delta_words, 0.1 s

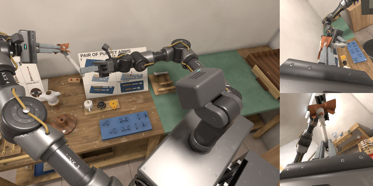R -211 584 550, -80 -27 -54, -58 57 58, 14. L -292 491 570, 82 39 43, 2 71 -70, 2. Base. Camera 1047, 4 80 60, 100 -5 0

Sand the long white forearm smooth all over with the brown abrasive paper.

R right 3 down 9 near 1 tipright 1 close 14 L left 5 up 7 near 1 tipaway 1 ccw 1 close 2 B500500500
